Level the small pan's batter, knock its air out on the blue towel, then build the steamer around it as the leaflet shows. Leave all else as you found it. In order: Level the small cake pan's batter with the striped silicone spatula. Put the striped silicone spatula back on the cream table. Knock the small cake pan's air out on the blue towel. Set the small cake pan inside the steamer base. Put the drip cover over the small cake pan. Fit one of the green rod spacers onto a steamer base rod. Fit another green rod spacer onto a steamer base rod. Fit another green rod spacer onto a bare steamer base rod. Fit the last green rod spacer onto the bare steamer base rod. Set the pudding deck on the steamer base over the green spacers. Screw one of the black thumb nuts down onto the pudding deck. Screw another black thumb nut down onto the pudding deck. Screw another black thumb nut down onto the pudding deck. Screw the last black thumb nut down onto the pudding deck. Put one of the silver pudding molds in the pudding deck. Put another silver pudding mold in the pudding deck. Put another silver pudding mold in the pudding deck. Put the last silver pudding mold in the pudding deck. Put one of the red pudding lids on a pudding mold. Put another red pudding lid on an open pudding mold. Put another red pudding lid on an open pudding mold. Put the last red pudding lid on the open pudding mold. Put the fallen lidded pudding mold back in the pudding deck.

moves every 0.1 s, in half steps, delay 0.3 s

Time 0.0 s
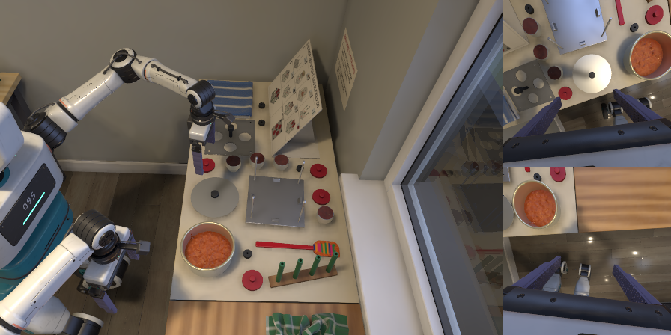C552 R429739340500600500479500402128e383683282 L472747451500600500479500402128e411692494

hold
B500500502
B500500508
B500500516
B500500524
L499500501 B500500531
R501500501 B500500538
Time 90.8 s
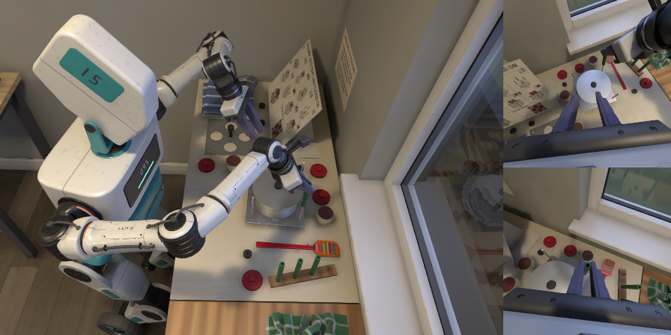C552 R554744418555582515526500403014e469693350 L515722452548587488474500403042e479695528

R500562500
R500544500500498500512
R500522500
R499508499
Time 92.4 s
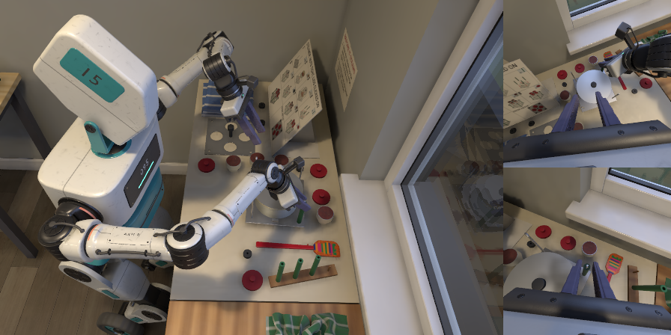C552 R554764418555582515527500404026e471701348 L515723452548587488474500403042e479695528

R469460400501516520500 L537526431500500497500
R463494386500518524500 L549534412498500496500
R461514379500518524500 L554538401498500496500
R460518378500520524500 L556538399498500496500
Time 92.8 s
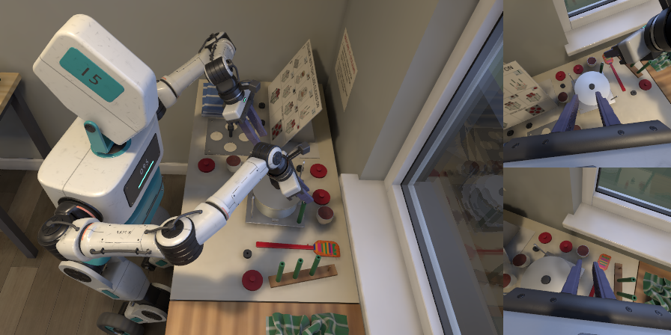C552 R551741410552584513522501402026e467691344 L517724447548587488474500403041e482695525

R458518379500520524500 L556538399498500496500e540502417
R458518382500518524500 L556540399498500496500e534504415
R460518380500518524500 L556540399497500495500e529510411
R461518379500520524500 L555540397e525516409
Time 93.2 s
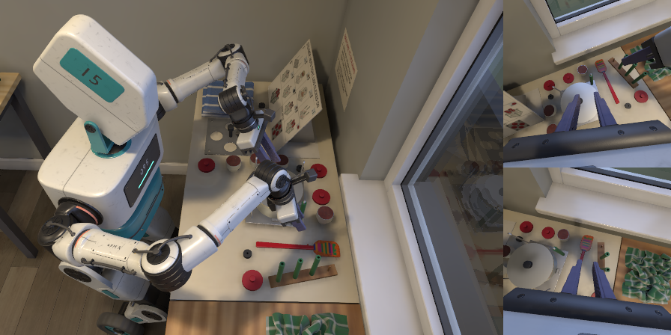C552 R543742384538592507508504400026e462690329 L528732427550586488475501403034e494695508

R460516380497520524500 L557538398498502496500e519518407
R458516382497520524500 L556538399497502495500e512518406
R460514386498518523500 L556538399497500495500
R463514394500516521500 L556538399
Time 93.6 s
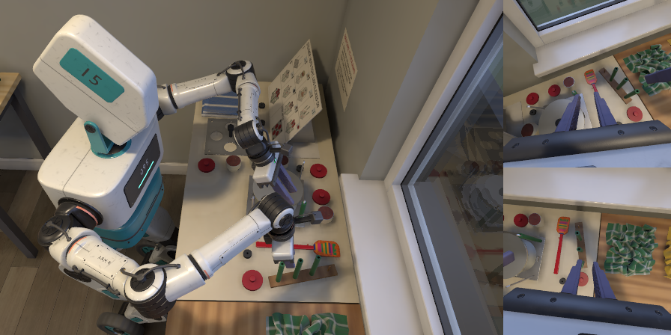C552 R535745361524597503495505400026e456692317 L539740408552585487475501403034e500696488

R472510418501514517500 L553536405498500496500
R482506446499510513500 L547536418497502495500
R492502474 L531538445
L516538474
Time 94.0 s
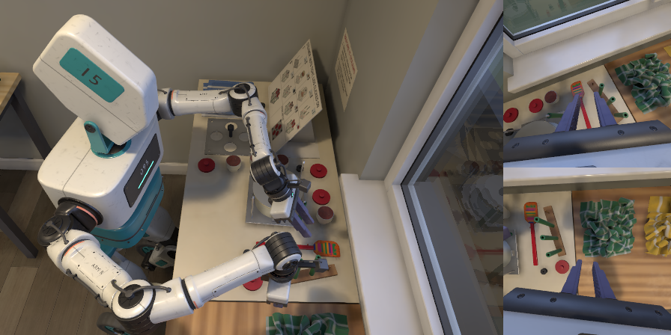C552 R526749333506600500479501402026e452694310 L553749384553584487475501403034e502701466

R499500499 L508524491
hold
hold
hold
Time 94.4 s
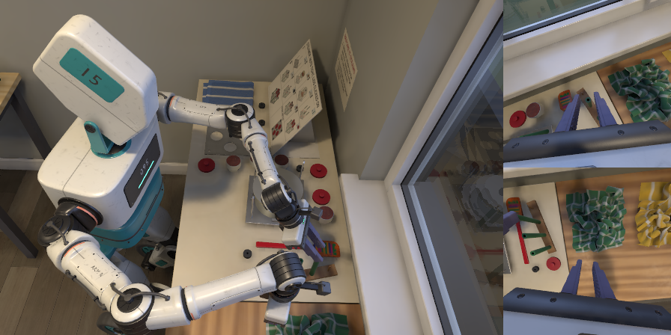C552 R524750325500600500475500403026e451695309 L559758371555582486474500403034e500707452

L501522501
L501544501e503516500
L503554500e501520501
L503546500
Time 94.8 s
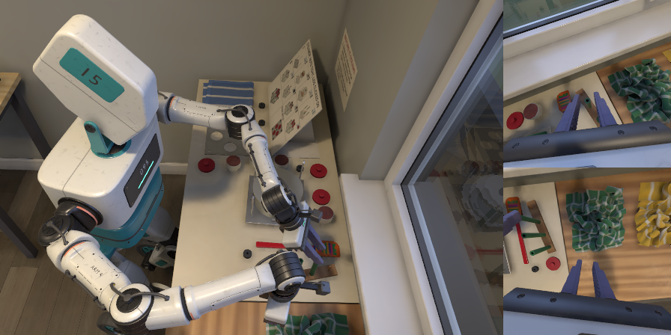C552 R523750325500600500475500403026e451695309 L560759371555582485474500403034e500707452

L500528500
hold
L500500500
L500500500500500500466
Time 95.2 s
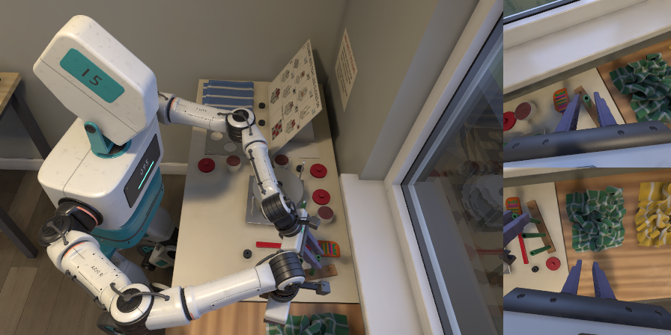C552 R523750325500600500475500403026e451695309 L560769371555582485474500403034e500712453

hold
hold
hold
hold
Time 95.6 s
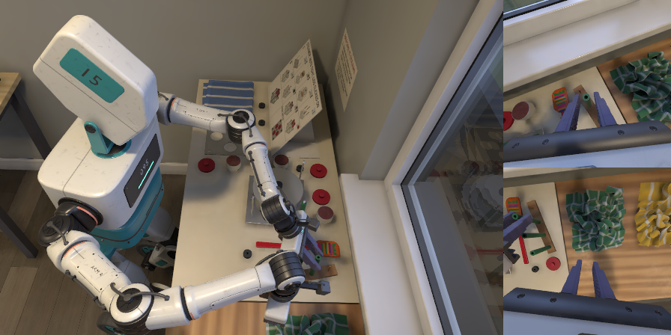C552 R523750325500600500475500403026e451695309 L560770371555582485474500403034e500712453

hold
hold
hold
L500474500
